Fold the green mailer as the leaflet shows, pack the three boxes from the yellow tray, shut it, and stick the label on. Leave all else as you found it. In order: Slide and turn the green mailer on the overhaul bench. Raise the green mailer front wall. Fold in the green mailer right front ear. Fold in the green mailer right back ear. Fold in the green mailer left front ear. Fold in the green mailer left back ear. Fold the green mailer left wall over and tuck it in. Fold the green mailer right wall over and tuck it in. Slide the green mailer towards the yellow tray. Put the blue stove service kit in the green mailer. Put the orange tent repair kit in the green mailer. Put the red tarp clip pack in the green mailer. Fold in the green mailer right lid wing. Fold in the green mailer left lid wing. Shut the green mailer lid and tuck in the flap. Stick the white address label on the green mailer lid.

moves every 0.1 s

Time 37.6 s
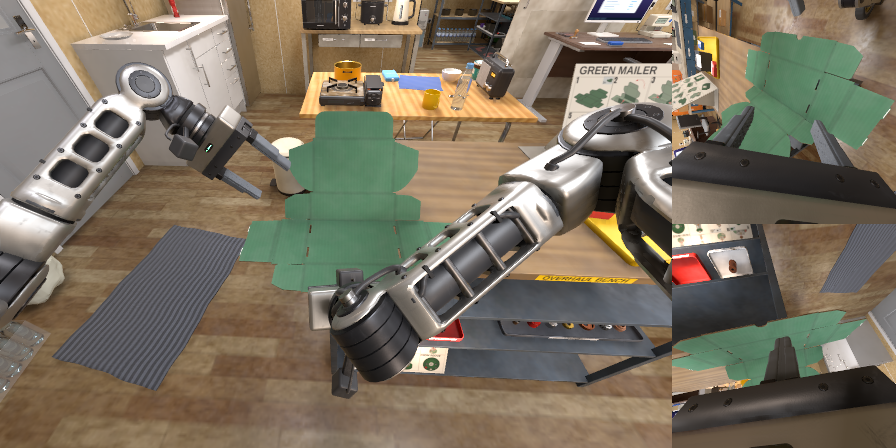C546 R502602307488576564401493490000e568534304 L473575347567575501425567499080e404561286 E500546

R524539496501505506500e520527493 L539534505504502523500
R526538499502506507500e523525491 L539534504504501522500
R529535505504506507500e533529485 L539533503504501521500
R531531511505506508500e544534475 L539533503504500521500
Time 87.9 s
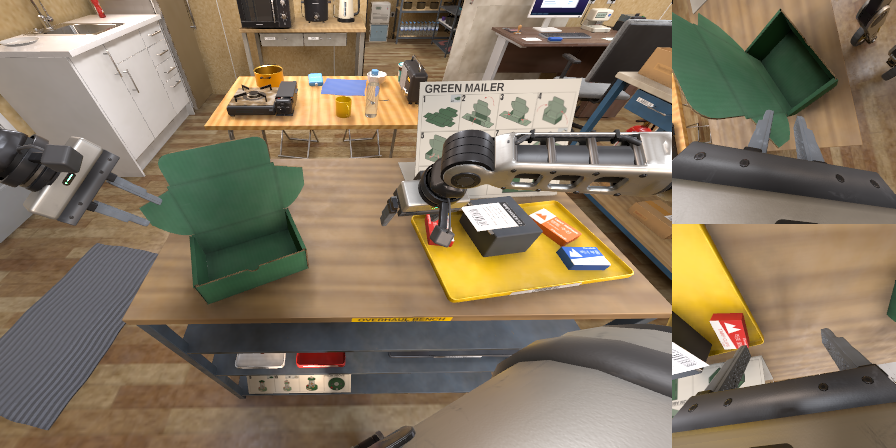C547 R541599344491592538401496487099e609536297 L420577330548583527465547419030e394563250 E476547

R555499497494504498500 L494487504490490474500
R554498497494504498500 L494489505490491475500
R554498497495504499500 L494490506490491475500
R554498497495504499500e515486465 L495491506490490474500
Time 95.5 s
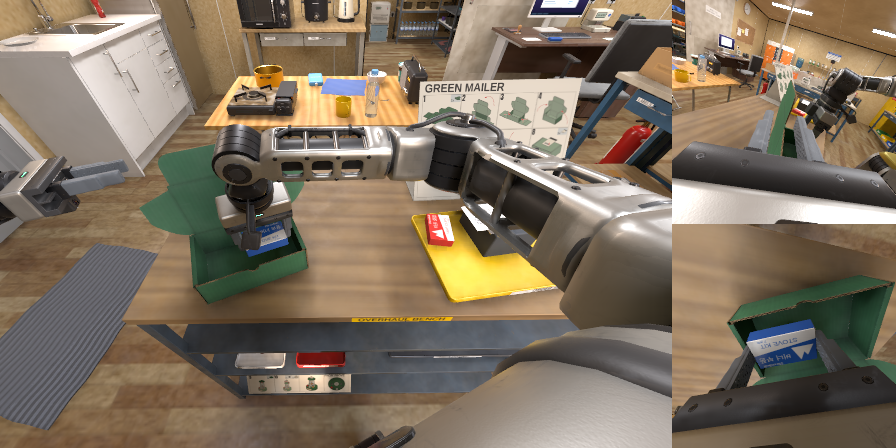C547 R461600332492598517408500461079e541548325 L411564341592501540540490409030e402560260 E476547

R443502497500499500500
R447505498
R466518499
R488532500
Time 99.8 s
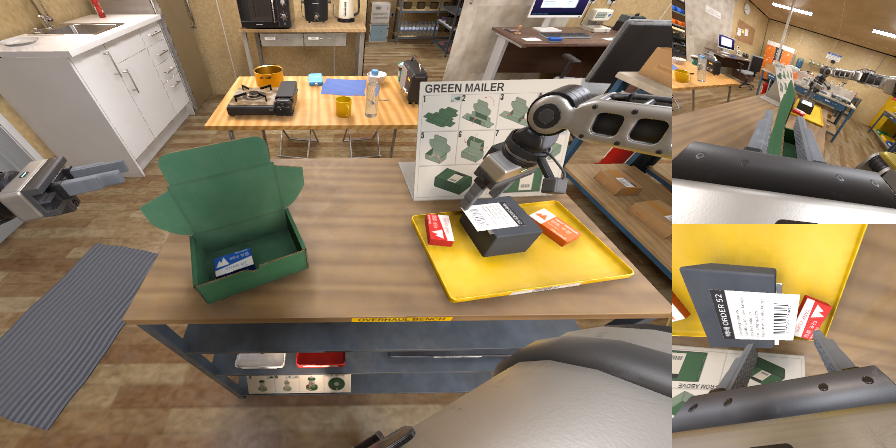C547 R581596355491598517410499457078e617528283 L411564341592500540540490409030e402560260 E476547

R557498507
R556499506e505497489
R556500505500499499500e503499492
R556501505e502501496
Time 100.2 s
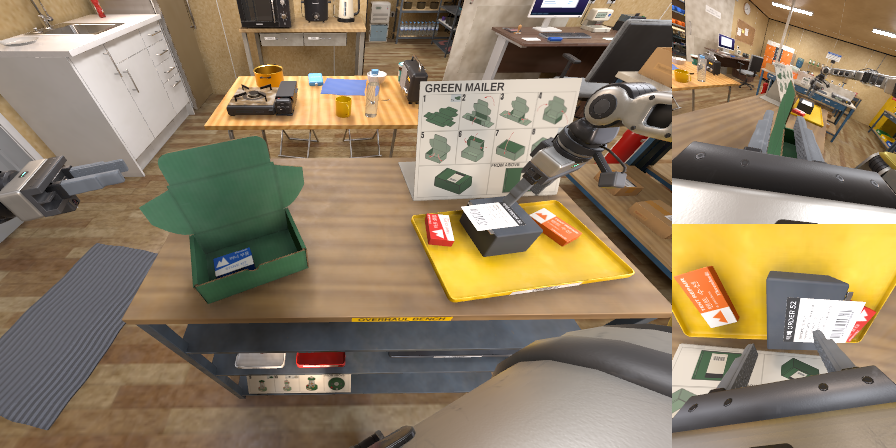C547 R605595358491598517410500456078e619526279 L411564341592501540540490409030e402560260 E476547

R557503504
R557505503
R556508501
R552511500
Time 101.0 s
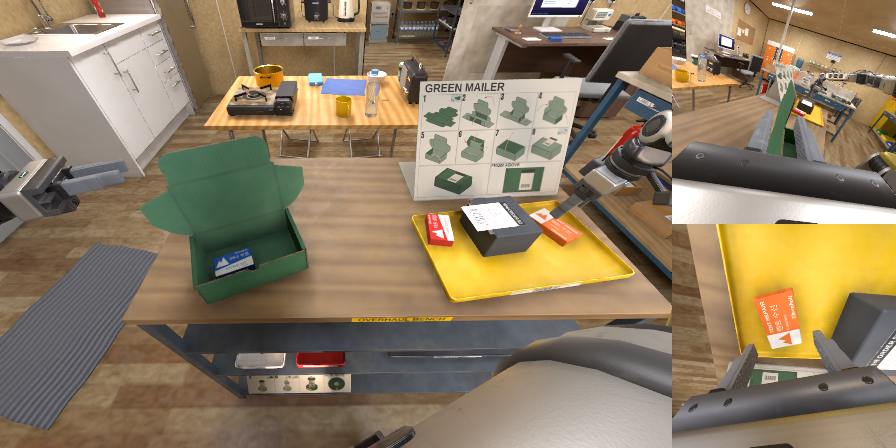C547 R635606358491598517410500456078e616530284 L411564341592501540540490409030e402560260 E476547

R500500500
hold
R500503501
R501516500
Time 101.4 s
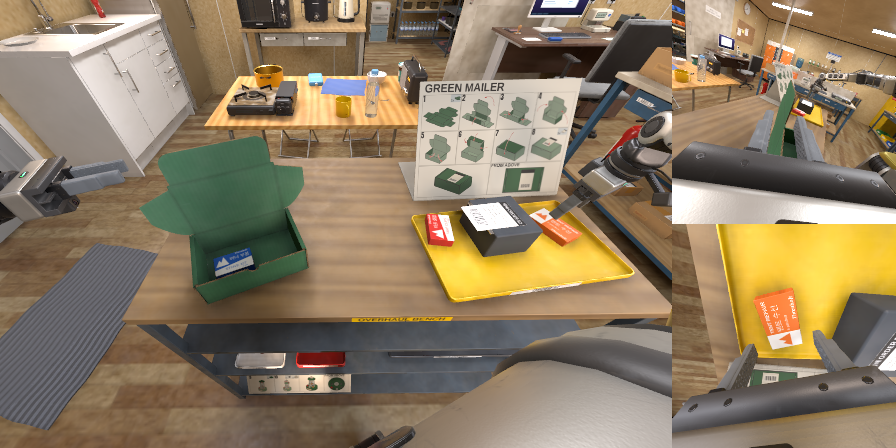C547 R635607359492598517410500456078e616530285 L411564341592501540540490409030e402560260 E476547

R502529499
R502532499
R501528500
R500518500
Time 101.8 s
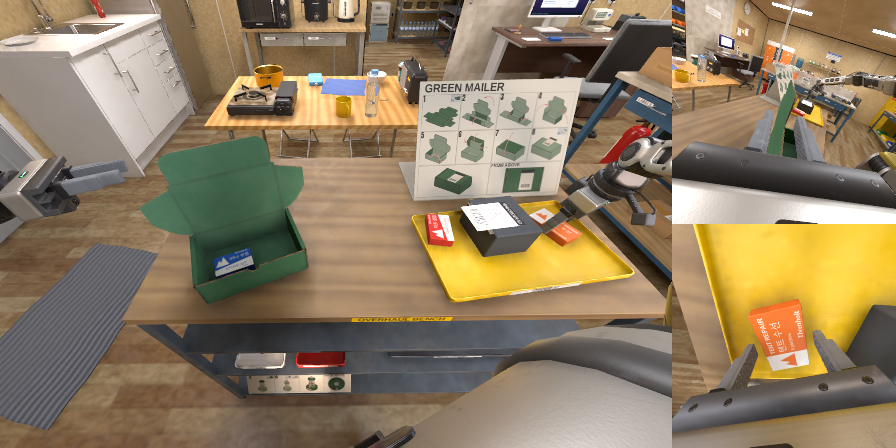C547 R636620358491598517410500456078e614534289 L411564341592501540540490409030e402560260 E476547

R500509500
R500503500
R500502500
hold
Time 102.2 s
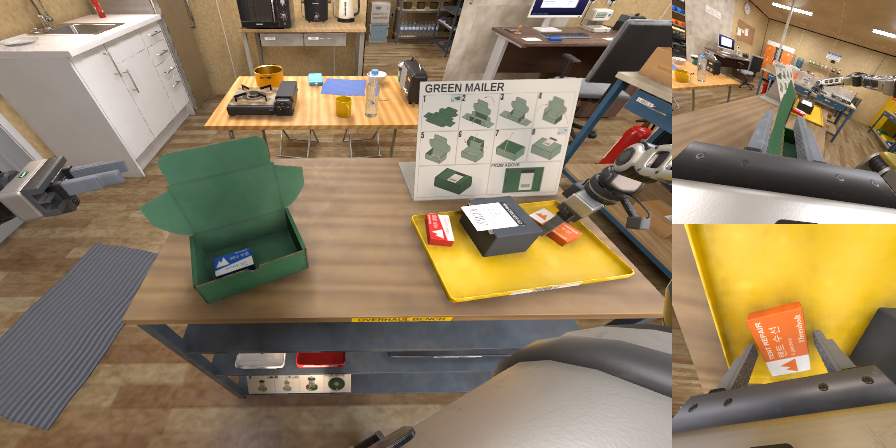C547 R636621358492598517410500456078e613535290 L411564341592501540540490409030e402560260 E476547

R500500500500500500460
R500499500500500500460
R500499500500500500460
R500500500500500500490
R500500500500500500490
R500500500500500500490
R500499500
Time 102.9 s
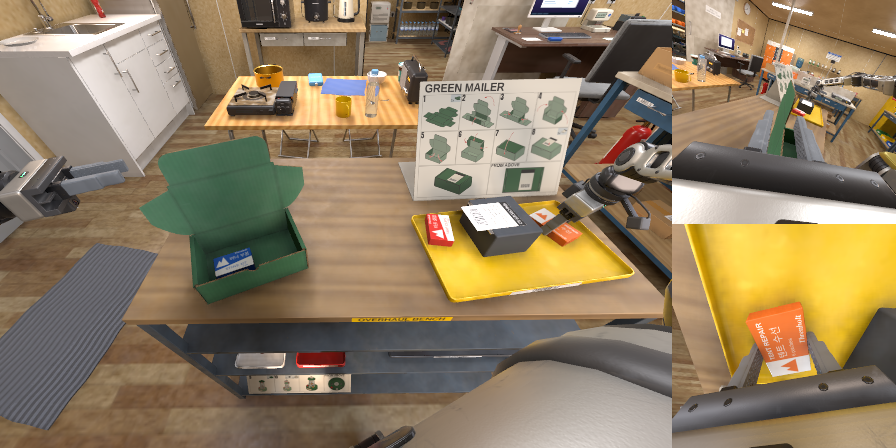C547 R636621358492598517410500456059e613535290 L411564341592501540540490409030e402560260 E476547

R500494500
R500486500
R500471500
R500460500
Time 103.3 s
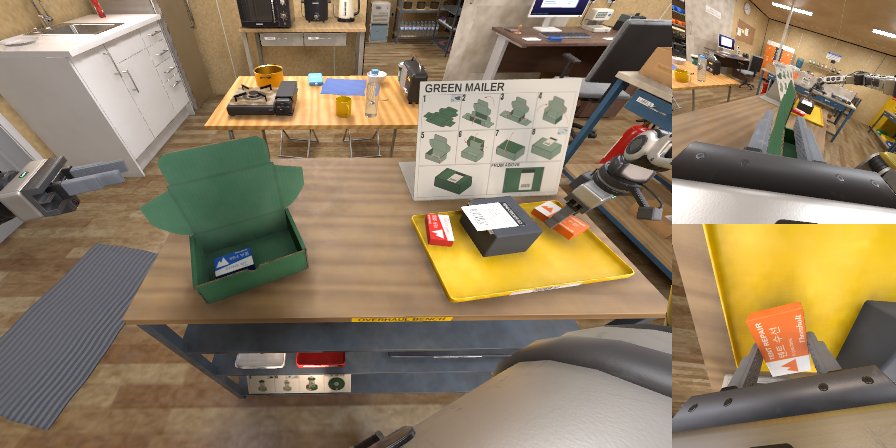C547 R636613358492598517410500456059e615533288 L411564341592501540540490409030e402560260 E476547

R500470499
hold
hold
hold
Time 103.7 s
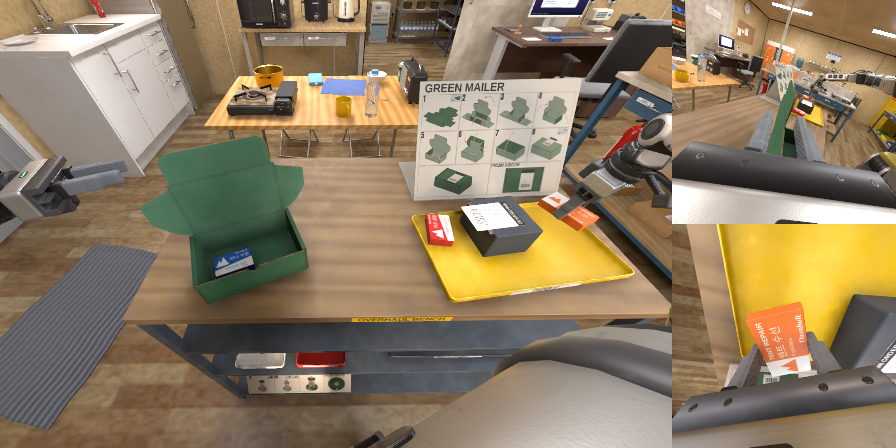C547 R636608358492598517410500456059e616530285 L411564341592501540540490409030e402560260 E476547

hold
hold
R480489501
R460478502
R450474502500501500500
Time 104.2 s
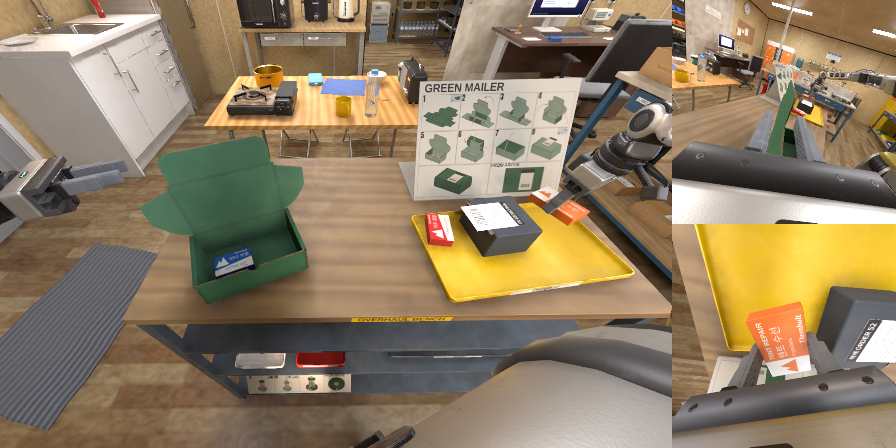C547 R625602359492598517410500456059e618528282 L411564341592500540540490409030e402560260 E476547

R449480501
R448486499
R446490498
R445494496
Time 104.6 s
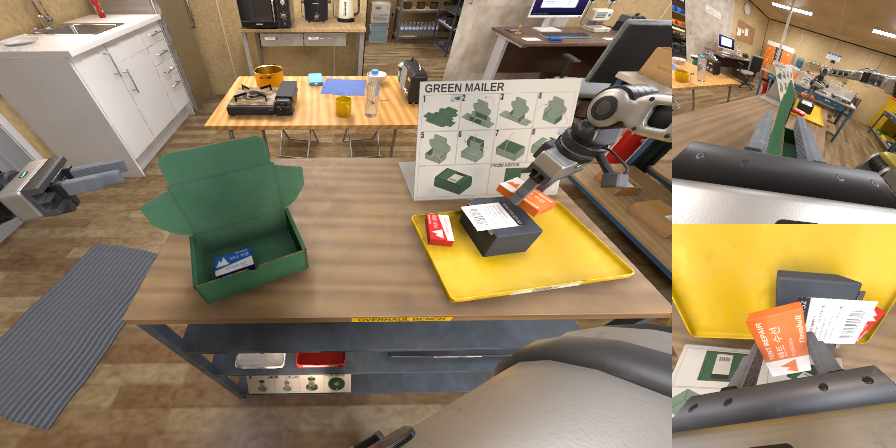C547 R602596359492598517410500457059e618526279 L411564341592501540540490409030e402560260 E476547

R445498495
R445501495500501501500
R445502495
R445503494
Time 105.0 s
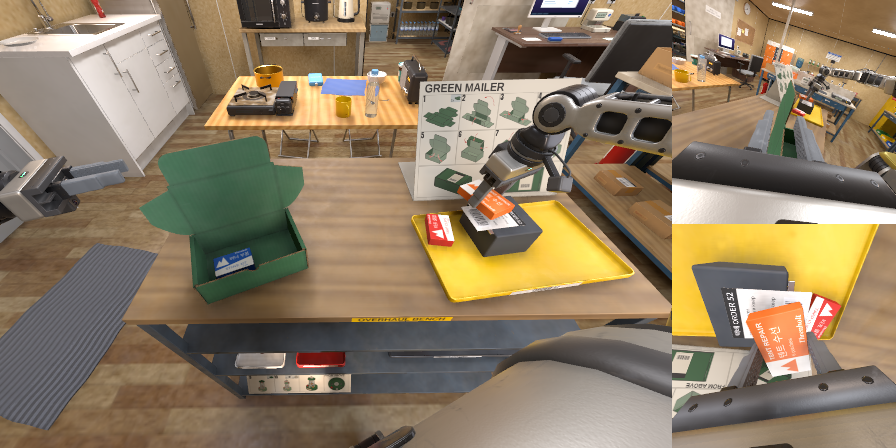C547 R579596356492598517409500458059e617528283 L411564341592501540540490409030e402560260 E476547

R446503493
R446504493
R446504493499501500500e485511526
R446503493e481510529
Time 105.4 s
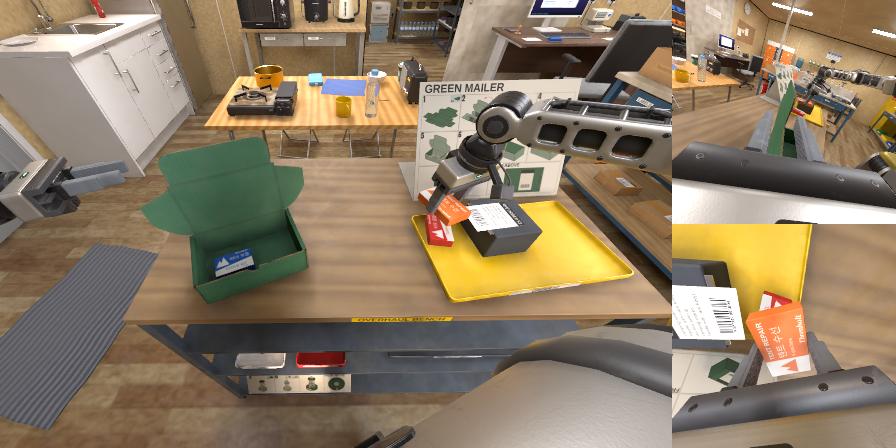C547 R556598354492598517409500459059e612533293 L411564341592501540540490409030e402560260 E476547

R446502493
R446502493
R445502493
R445502493
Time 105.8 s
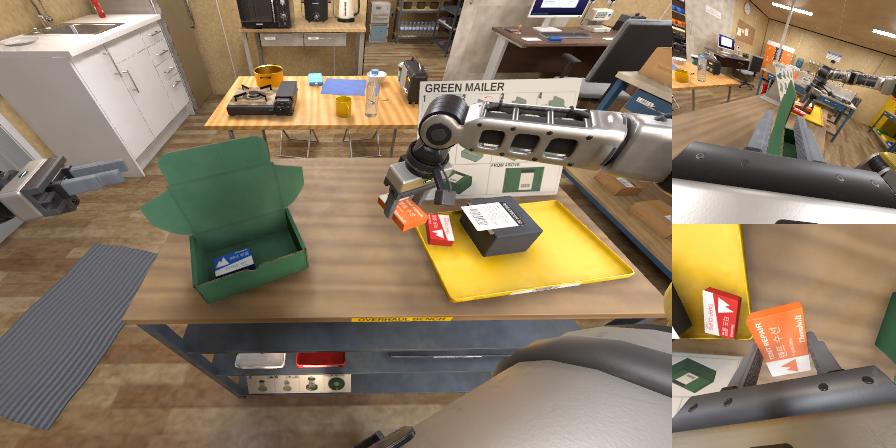C547 R532599351492598516409500459059e601538305 L411564341592501540540490409030e402560260 E476547

R446501492
R446500492
R446500493501501501500e458508525
R445501493e455506523
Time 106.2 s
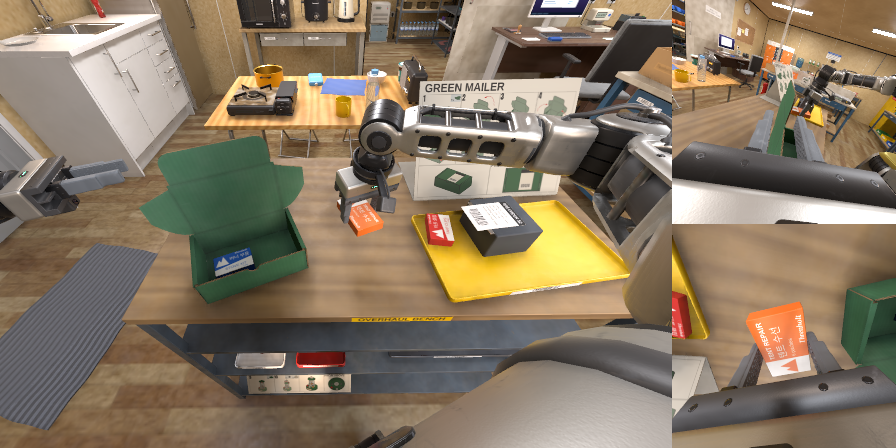C547 R509599348492598517409500460059e585543317 L411564341592501540540490409030e402560260 E476547

R446501492
R446501491500500500500
R446501491
R446502491
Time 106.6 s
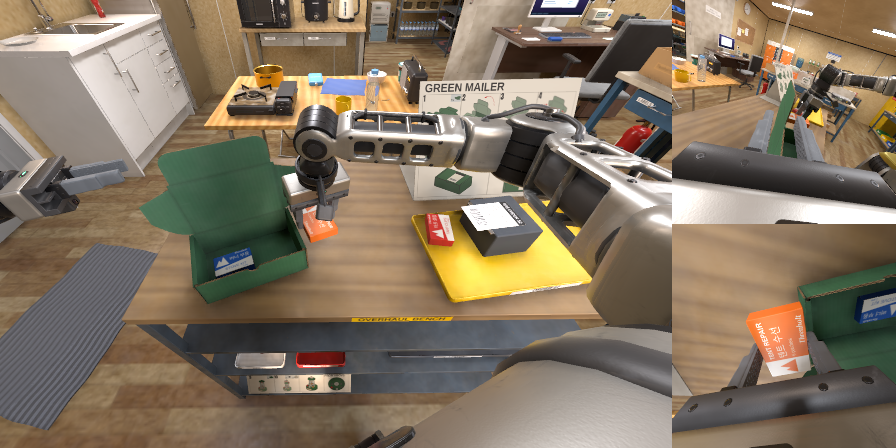C547 R486600344492598517408500460059e564546324 L411564341592501540540490409030e402560260 E476547

R446502490
R447503490e448501502
R450506490
R469519494
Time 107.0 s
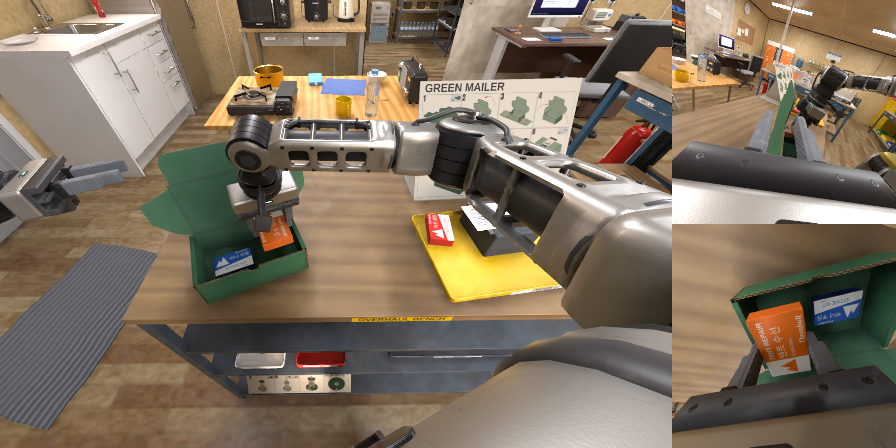C547 R464602340492598517409500460059e542547325 L411564341592501540540490409030e402560260 E476547

R489533497
R500540500
R501538500
R501530500
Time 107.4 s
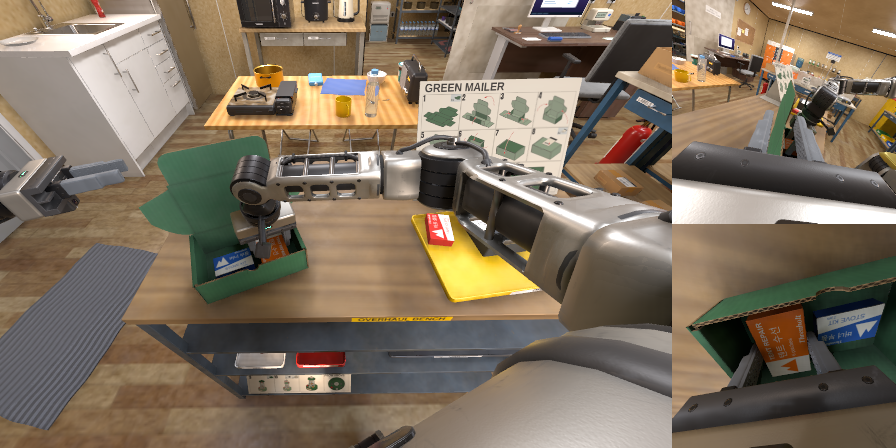C547 R463618340492598517408500460059e539554323 L411564341592501540540490409030e402560260 E476547

R501519500500500500510
R500509500
hold
R500500500
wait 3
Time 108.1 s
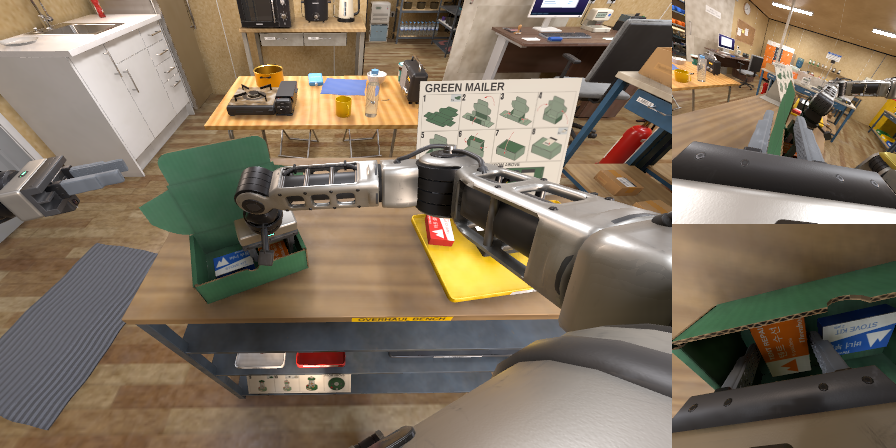C547 R463621340492598517408500460069e539557322 L411564341592501540540490409030e402560260 E476547

hold
R500480500e502489504
R500460500e503479508
R500451501e502476508
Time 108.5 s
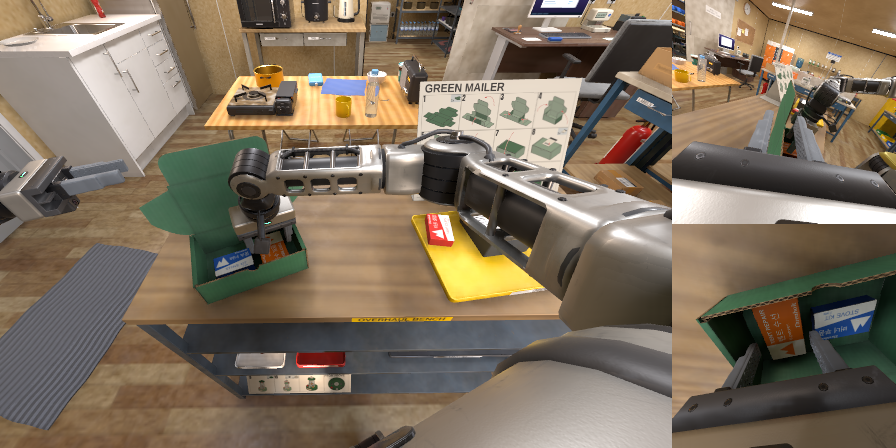C547 R463611340492598517409500460069e539553323 L411564341592501540540490409030e402560260 E476547

R504455500e505479507
R523467500501502500500
R543480501502504500500
R555489502502505501500
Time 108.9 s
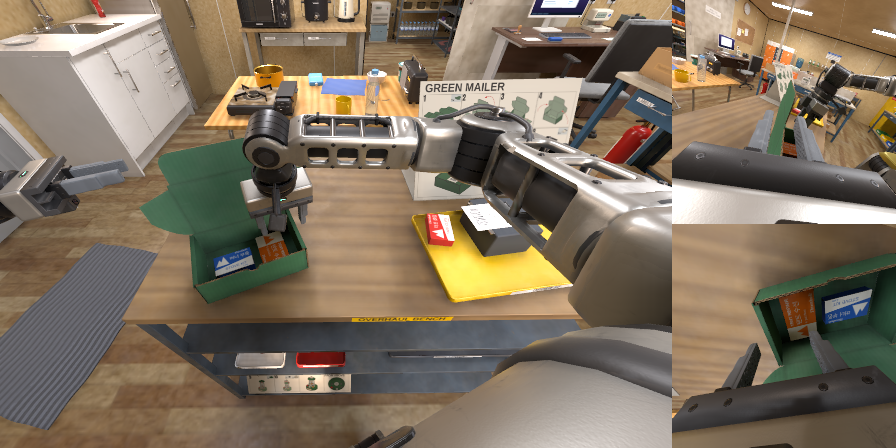C547 R475598340492598520407500463069e549546326 L411564341592501540540490409030e402560260 E476547

R558493502502505501494
R558497502502505500500
R558499502502506500500e554492487
R558500502503507500500
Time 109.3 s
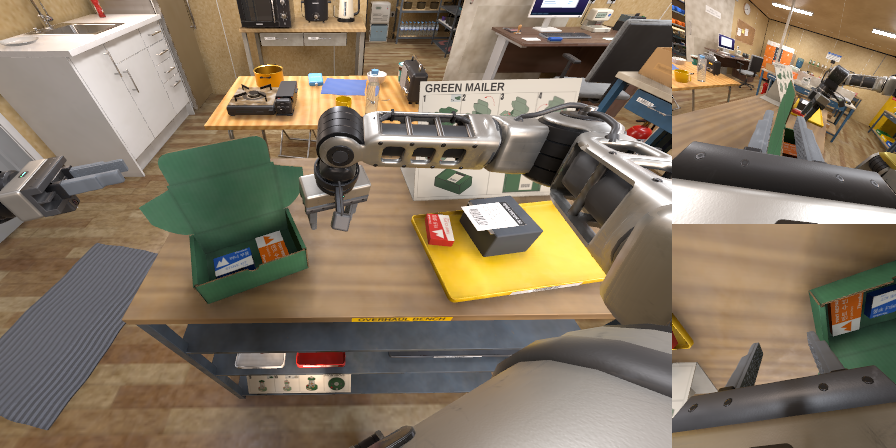C547 R500596341493597524404500471063e573544322 L411564341592500540540490409030e402560260 E476547

R558500502504507500500
R557501501504507500500
R557500501504508500500
R558500501505509501500
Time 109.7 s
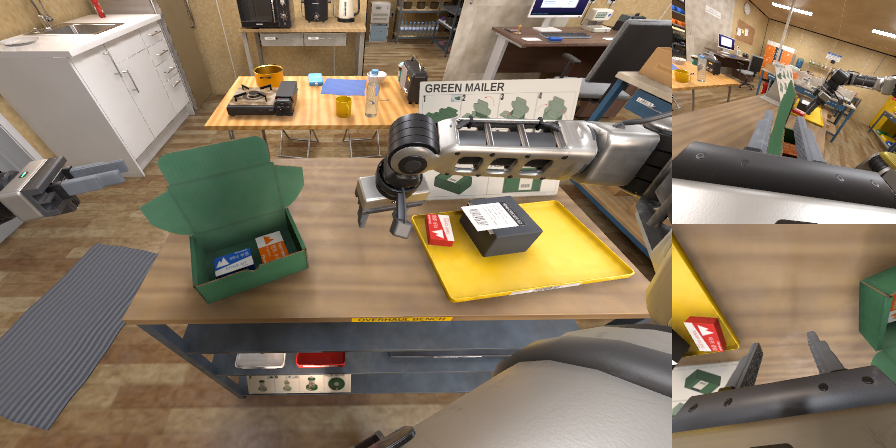C547 R524596341495595531402501482063e595541310 L411564341592500540540490409030e402560260 E476547

R558500501506510501500
R558499499507511500500
R557498498508513500500
R557500497510516500500
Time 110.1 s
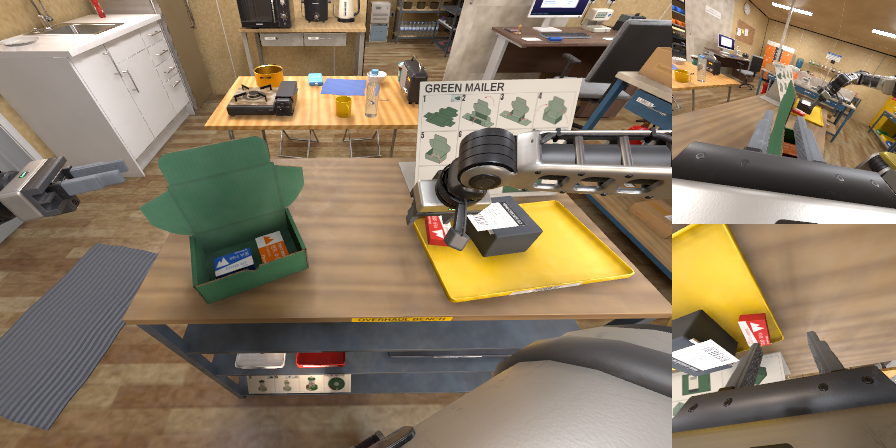C547 R549596341501591542400501500063e612533292 L411564341592500540540490409030e402560260 E476547

R553503498511518500500
R534515506508512500500
R514526513
R503521512
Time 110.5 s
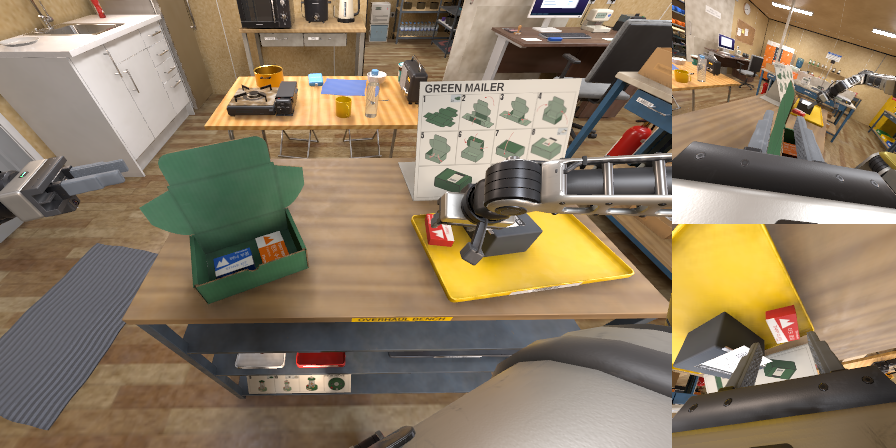C547 R562603344507587549401500514063e617529283 L411564341592501540540490409030e402560260 E476547

hold
hold
hold
R501512505
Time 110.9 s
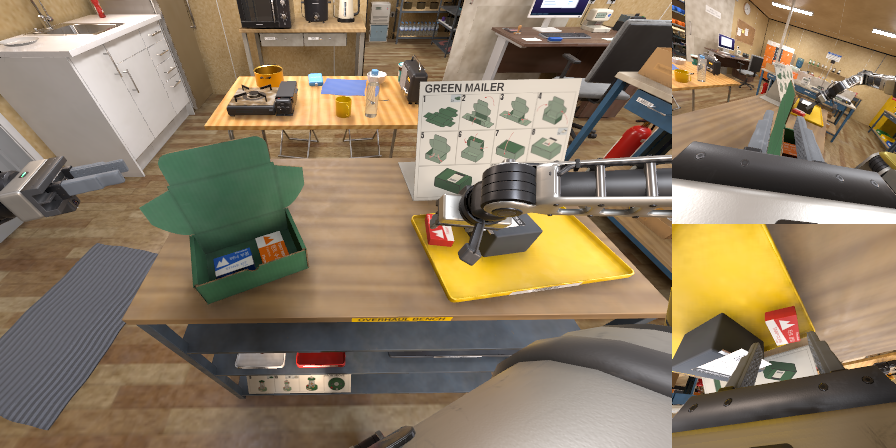C547 R561604344507587550401500514063e617530284 L411564341592501540540490409030e402560260 E476547

R502524510
R502527512
R502522512
R501517510
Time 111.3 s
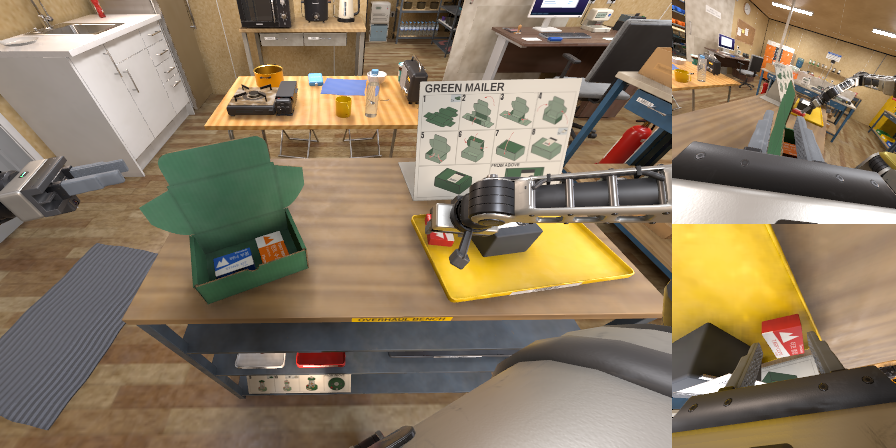C547 R562615349507587549401500514063e614534289 L411564341592501540540490409030e402560260 E476547

R500514508
R501512507
R501510506
R501506504
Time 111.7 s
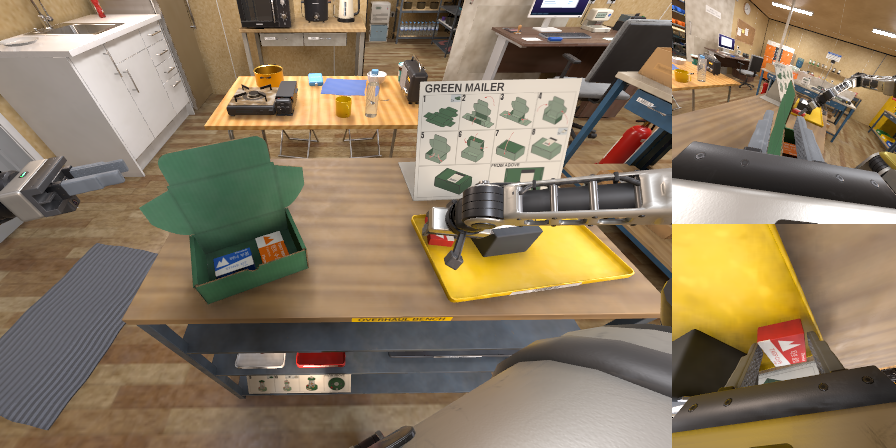C547 R563619352507587549401500514063e612536291 L411564341592501540540490409030e402560260 E476547

R500503502
hold
hold
R500500500500500500460
R500500500500500500460
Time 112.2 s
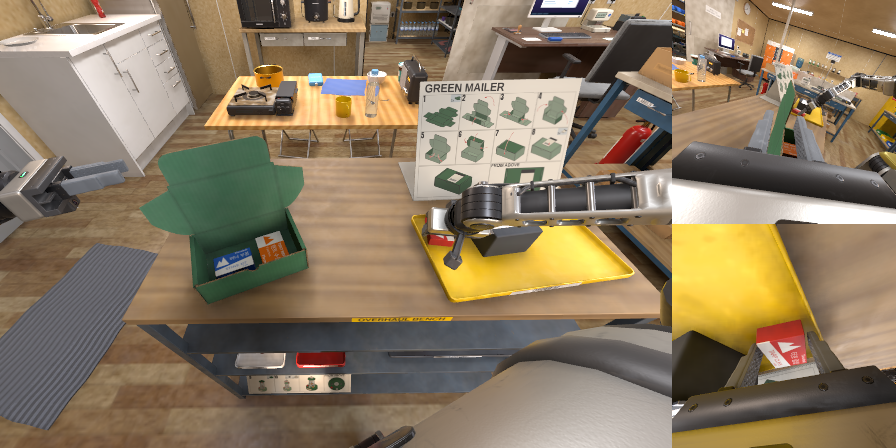C547 R563620353507587549401500514063e612537292 L411564341592501540540490409030e402560260 E476547

R500500500500500500460
R500500500500500500490
R500500500500500500490
R500500500500500500490
R500499499
R499494496
R498486493
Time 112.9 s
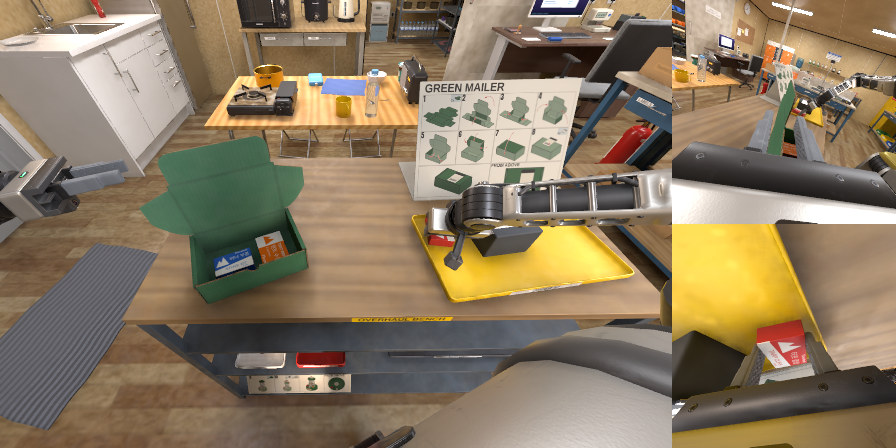C547 R563619352507587549401500514054e612536291 L411564341592501540540490409030e402560260 E476547

R496479489
R492475487
R487470484
R485468483
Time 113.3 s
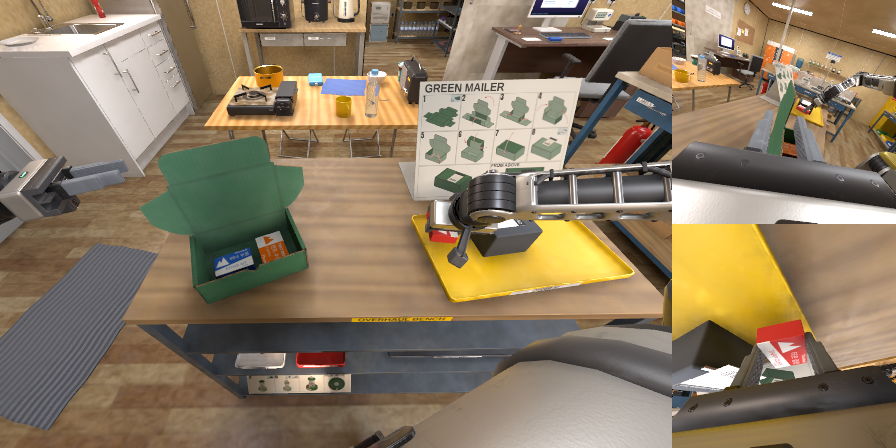C547 R559608346507587549401500514054e614533288 L411564341592501540540490409030e402560260 E476547

R489478489
hold
hold
hold
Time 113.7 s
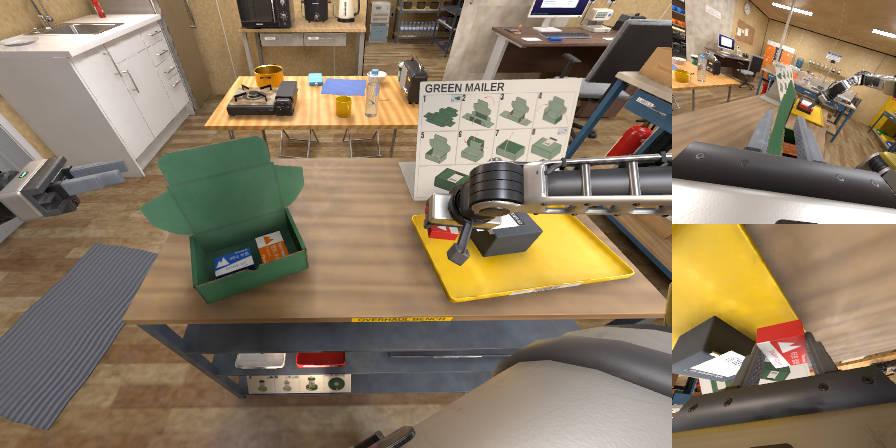C547 R556603344507587549401500514054e615532288 L411564341592501540540490409030e402560260 E476547

R478499499500496501500
R456498498500492501500e482515528
R445498498500490500500
R446497498500489500500
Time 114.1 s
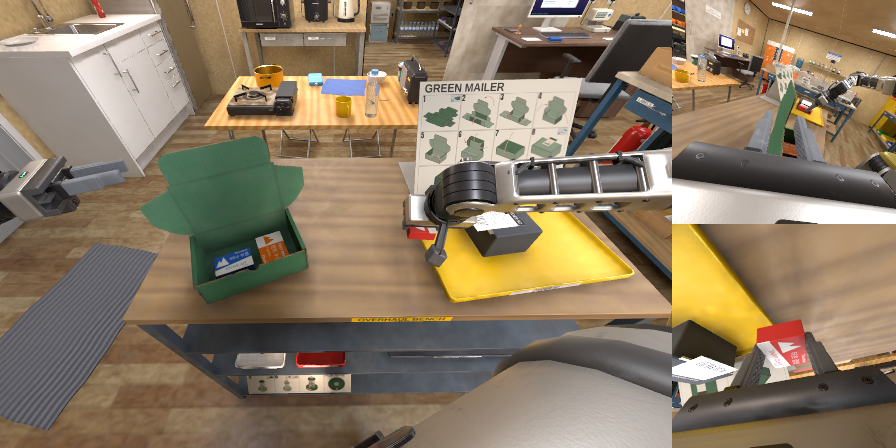C547 R542602343502587550400500504054e608537297 L411564341592501540540490409030e402560260 E476547

R447498496500488501500
R447497495500487501500
R447497493500487500500
R447496492500487500500e464511526
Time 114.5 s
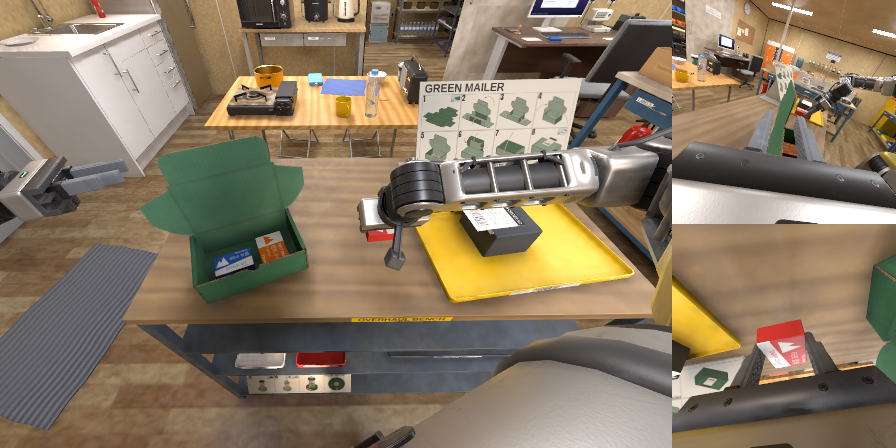C547 R519601341493587549401499486054e595545310 L411564341592501540540490409030e402560260 E476547

R448496492501488501500e459508524
R448497492500490501500
R448497493500491500500
R448497493500492500500
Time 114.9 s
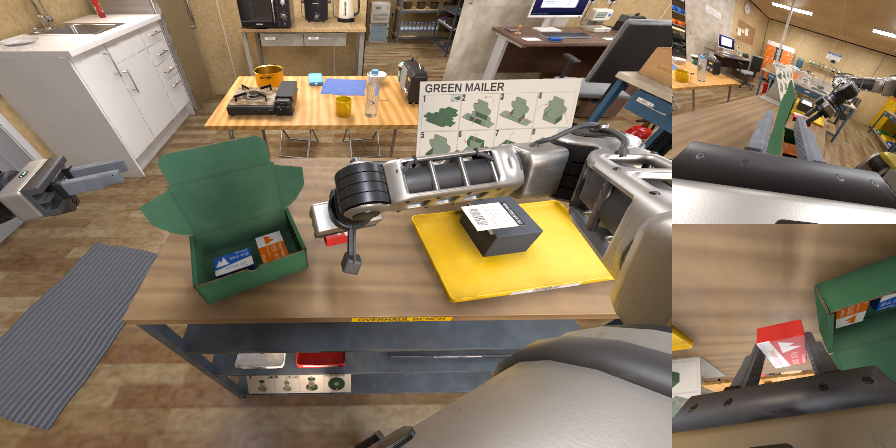C547 R497600338485587547404499471054e577549319 L411564341592501540540490409030e402560260 E476547

R448498493501494500500
R448499493501495500500e449505510
R448500493500496500500e450502507
R449500494500497500500e451502503
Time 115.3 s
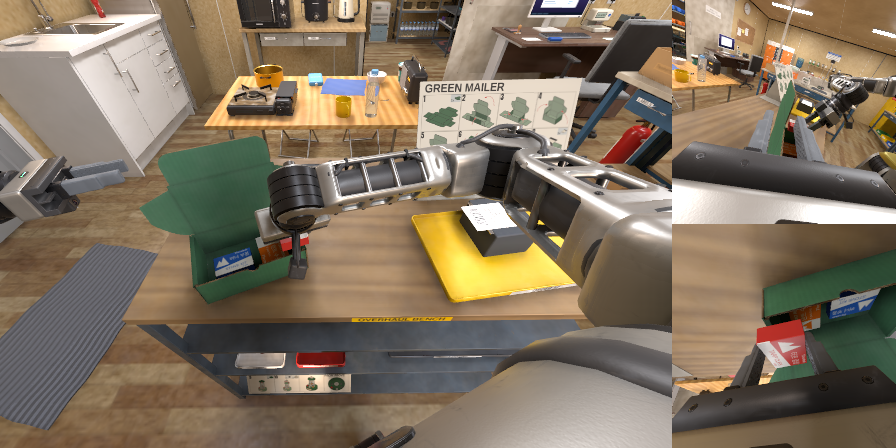C547 R474600335482587546407500463054e555551324 L411564341592501540540490409030e402560260 E476547

R449501494500497500500e451502499
R452502494500497501500
R470512496
R490522498
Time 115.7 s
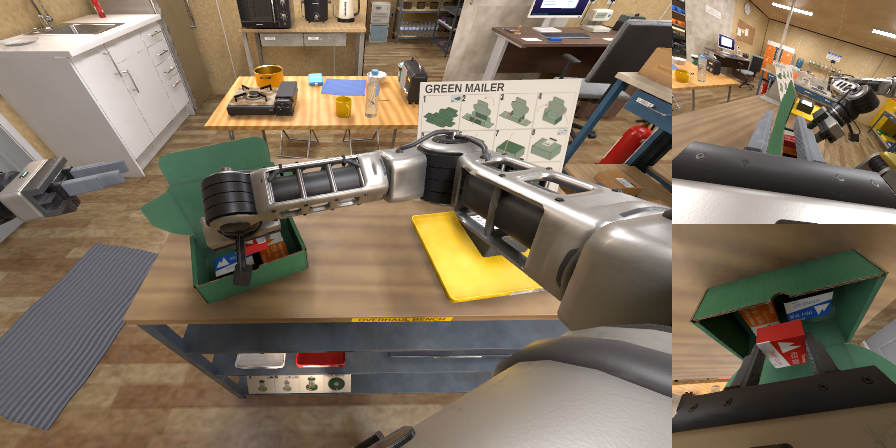C547 R456602333480587546408500460054e538553323 L411564341592500540540490409030e402560260 E476547

R500528500
R501527500
R501523500
R501516500500500500510
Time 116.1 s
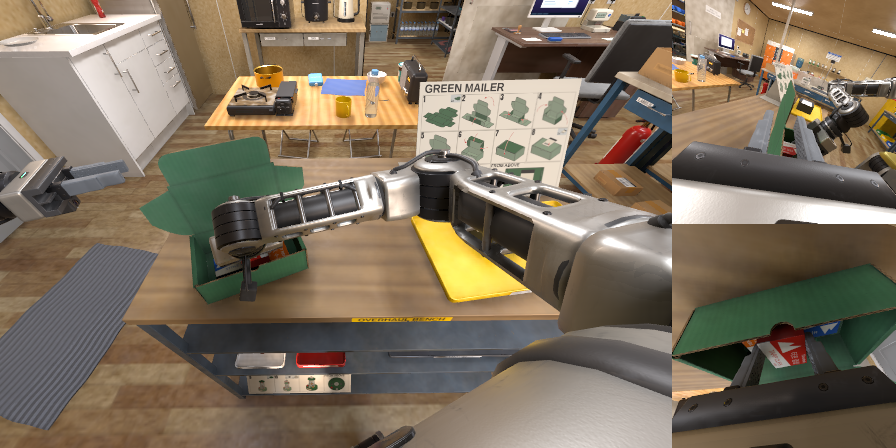C547 R456613333480587546408499460054e538559321 L411564341592501540540490409030e402560260 E476547

R501509500
hold
hold
hold
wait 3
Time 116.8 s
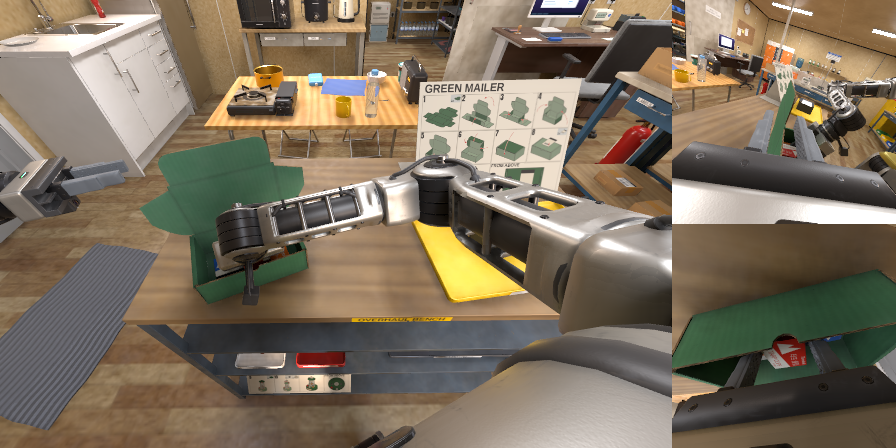C547 R456615333480587546408499460064e538560320 L411564341592501540540490409030e402560260 E476547

R500485500e499491504
R500471500e499483507
R499464501
R501464502500498499500
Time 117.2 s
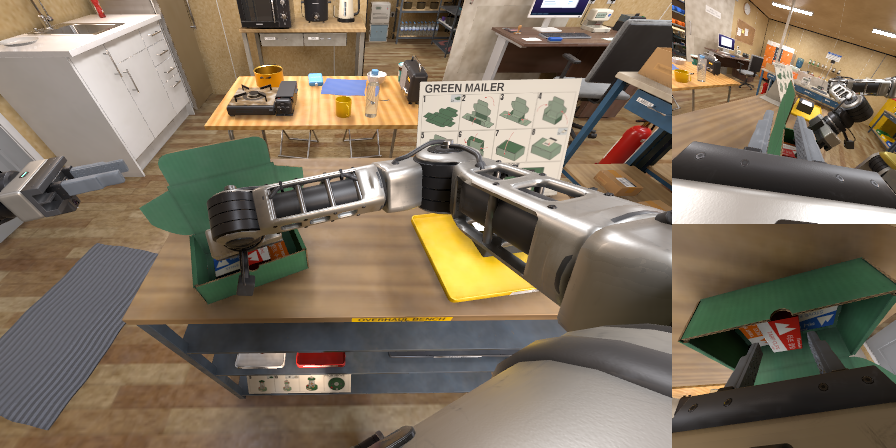C547 R456605333480587546408499460064e538554323 L411564341592500540540490409030e402560260 E476547

R507464510496490498500
R513463518492481496500
R517463522491475497500
R518464522491474498470
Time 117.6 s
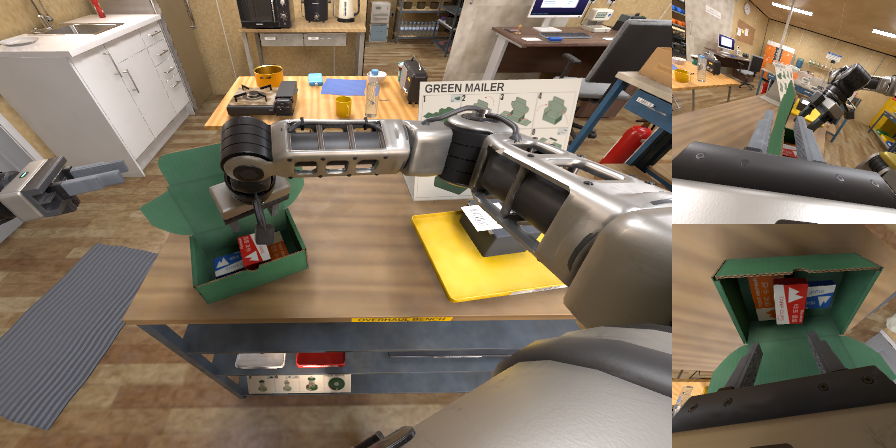C547 R460590339474591532420498439064e547545326 L411564341592500540540490409030e402560260 E476547

R520466523492474499500
R520469523493473501500
R519474522495473502500
R517479522496473503500
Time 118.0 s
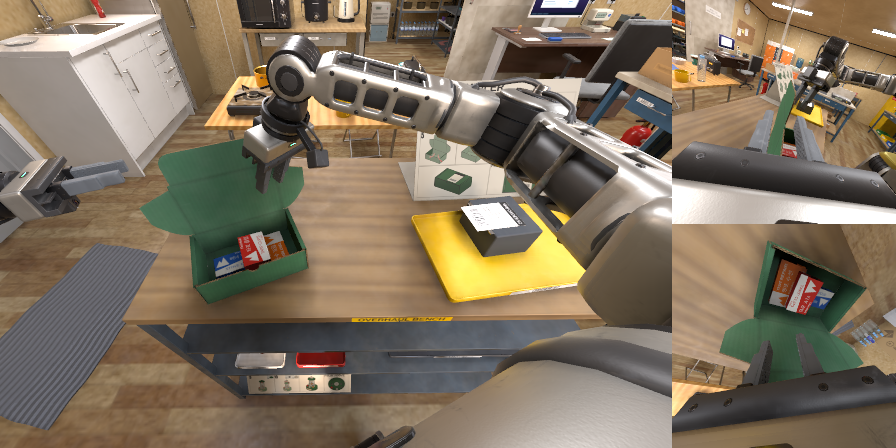C547 R469576349465593511449490414034e557539327 L411564341592501540540490409030e402560260 E476547

R515484522497473504500
R514489521498473506500
R512496520499473507500
R510501520499474507500
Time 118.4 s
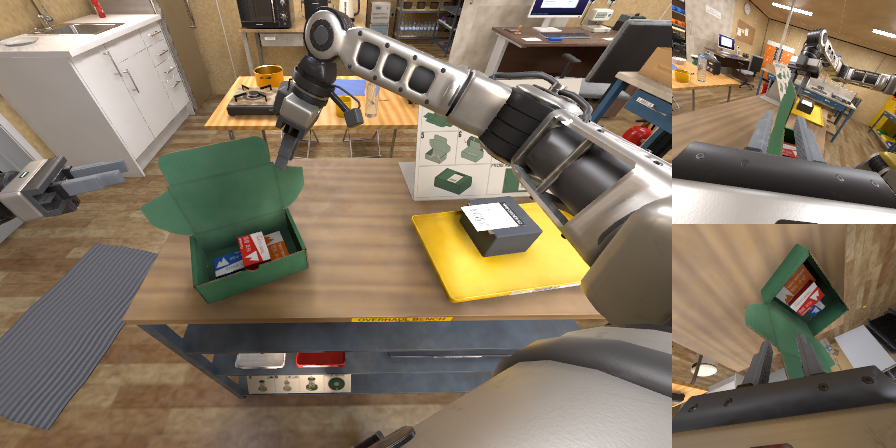C547 R475571358457590491487484402034e559539326 L411564341592501540540490409030e402560260 E476547

R508505520500474508500
R507509518501474509500
R506513517502474510500
R505513516503476510500
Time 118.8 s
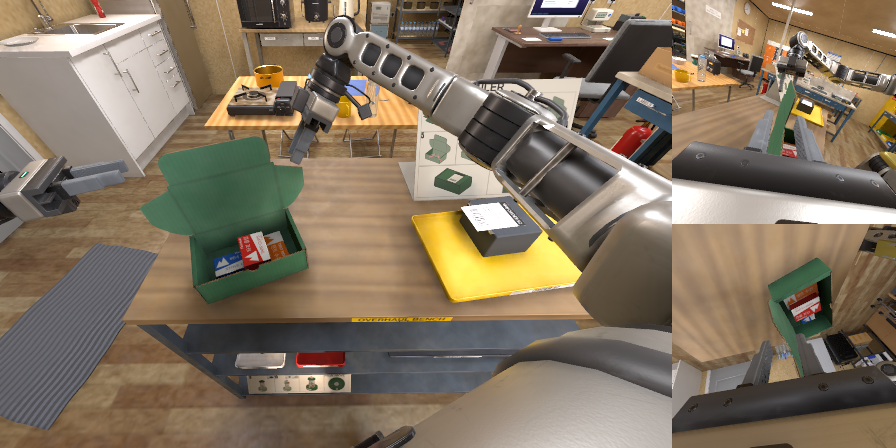C547 R478575366452584474527486405034e552541327 L411564341592501540540490409030e402560260 E476547

R504509510502485506500
hold
R501499501501500500500
hold
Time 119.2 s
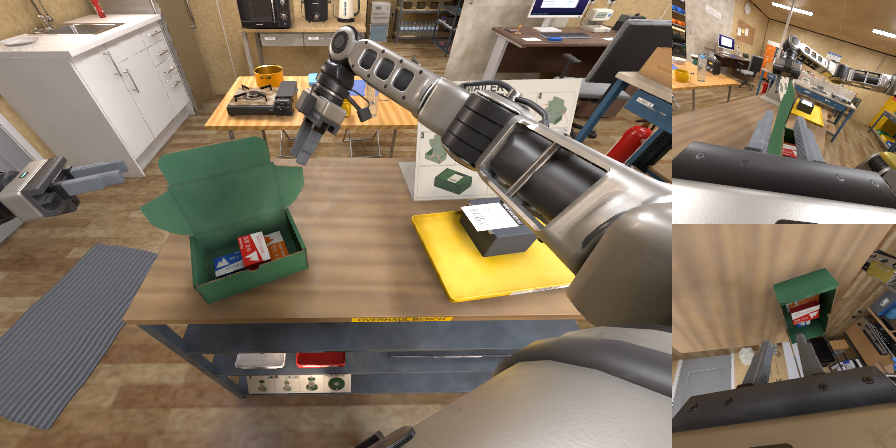C547 R479577368451581469540489409034e548541327 L411564341592501540540490409030e402560260 E476547

R499501500501500500496 L502500500501500500497
R498506496503500501500 L515500500504500501497
R497510492506500502500e520509498 L529499500508499503500
R492517490505500503500e515511498 L538499504507499503500
